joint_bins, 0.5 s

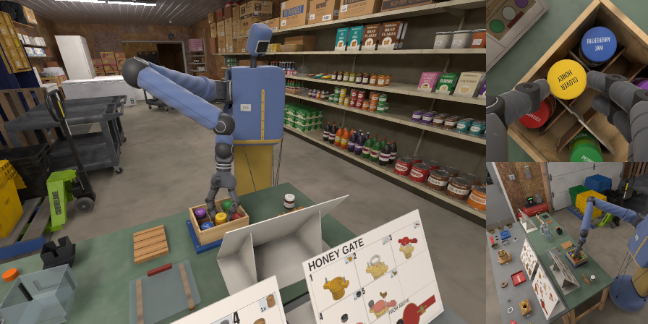R joints 111 30 -123 111 -62 -11 -78, 801 -148 895, 34 -5 -94, -39 -91 -9, 44, tips 0 -31 178, 15 31 179, -15 42 178. Torso joints 657. Base. Camera 1524 -39 1485, -90 -3 -44, -2 100 -2

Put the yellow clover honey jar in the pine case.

122 130 127 127 135 122 120 50 128 128 128 128 128 128 128 128 128 128 128 128 128
